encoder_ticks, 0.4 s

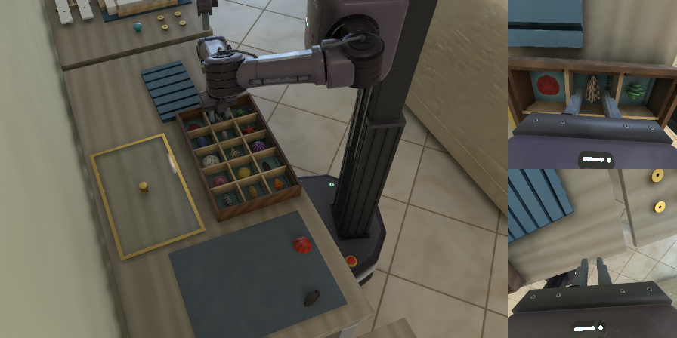R joints 97 80 -110 103 -78 -2 -67, 410 -423 132, 0 0 -100, 0 -100 0, 16. L joints 84 -2 -116 84 -64 -4 -79, 390 -62 23, 0 0 -100, -97 -24 0, 36. Torso joints 796. Base. Camera 403 1069 1198, -7 -62 -79, -99 10 0
3157,2955,801,3225,1166,2030,1291,16,3002,2021,727,3007,1323,2004,1150,36,796,0,0,2048

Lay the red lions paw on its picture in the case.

3157,2955,801,3225,1166,2029,1291,16,3032,2037,753,3046,1296,2016,1171,36,796,0,0,2048
